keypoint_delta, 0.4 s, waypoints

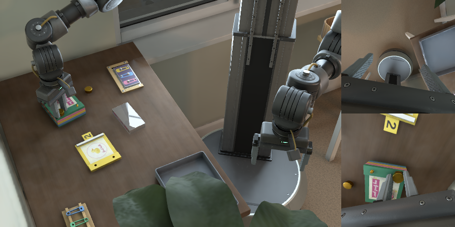R -358 1123 1091, 0 100 -1, -50 -1 -87, 25. L 265 1002 786, 0 100 0, -98 0 19, 110. Base. Camera 1181, -1 72 69, 100 1 0

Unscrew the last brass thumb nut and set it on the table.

R500501501510500511489500489 L500500500 B500500501
